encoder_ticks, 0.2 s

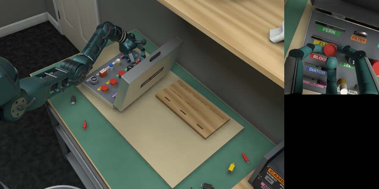R joints -10 58 46 -39 -66 -155, 724 -7 921, 7 -37 -93, -94 29 -18, 40, tips 0 -37 152, 22 13 155, 19 -11 99. Torso joints 607. Base. Camera -150 -642 1900, 55 37 -75, 58 -82 1
1935,2713,2568,1605,1293,289,40,0,-37,152,22,13,155,19,-11,99,607,0,0,2048

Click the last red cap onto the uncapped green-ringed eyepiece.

1935,2713,2565,1605,1296,292,34,0,-27,150,19,12,155,19,-11,100,607,0,0,2048
